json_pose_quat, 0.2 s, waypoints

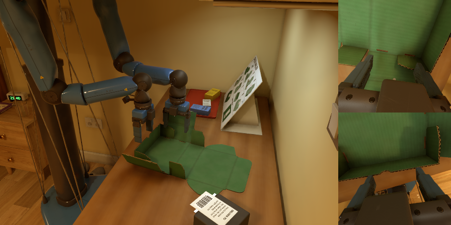R 408 -20 88, 0 -2 -100, 2 -100 2, 86. L 495 110 74, -3 0 -100, -100 -2 3, 87. Base. Camera 900 -816 679, -38 80 -47, 90 43 0
{"right": {"position": [0.408, -0.020, 0.088], "rotation": [0.011, 1.000, 0.011, 0.000], "gripper": 0.086}, "left": {"position": [0.495, 0.110, 0.074], "rotation": [0.012, 0.715, -0.699, -0.013], "gripper": 0.087}, "base": [0.000, 0.000, 0.000]}

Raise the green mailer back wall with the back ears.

{"right": {"position": [0.412, -0.020, 0.071], "rotation": [0.008, 1.000, 0.011, 0.000], "gripper": 0.085}, "left": {"position": [0.496, 0.110, 0.066], "rotation": [0.001, 0.714, -0.700, 0.003], "gripper": 0.086}}
